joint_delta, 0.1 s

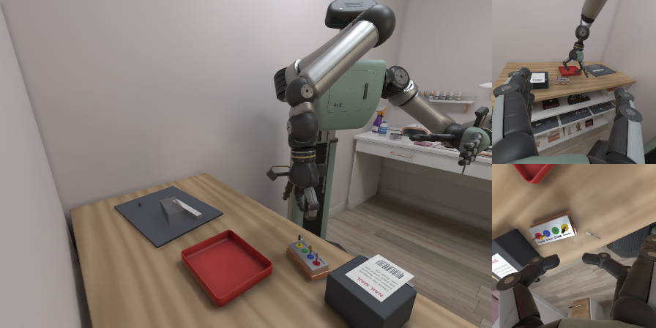R joints 120 -20 129 118 55 5 5, 476 -353 109, 12 3 -99, -99 12 -11, 32, tips 0 -30 129, 23 103 129, 0 19 131, -23 102 129. L joints 27 44 -21 112 -57 31 143, 479 51 267, 0 -100 -7, -100 -1 5, 126, tips 0 76 145, 23 -74 147, 0 -74 147, -23 -74 147. Torso joints 692. Base. Camera 988 -640 453, -92 23 -33, 25 97 -1

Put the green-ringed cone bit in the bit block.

R509502513503487516373491t500506500i500500500m500498500r500500500 L500500500501500500501500
